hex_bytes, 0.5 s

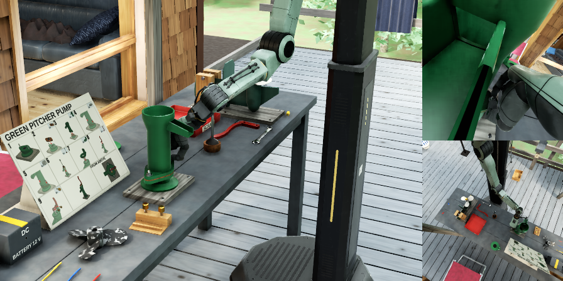R -130 908 2017, -15 97 -19, -82 -1 58, 2, tips 22 40 126, 26 68 130, 8 54 76, -13 51 67. Base. Camera 1761, 0 38 92, 100 -1 0

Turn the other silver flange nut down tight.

8017FD7DC800800800DE180178B81F7ED88E8078007F185E7FF7E4853800800800
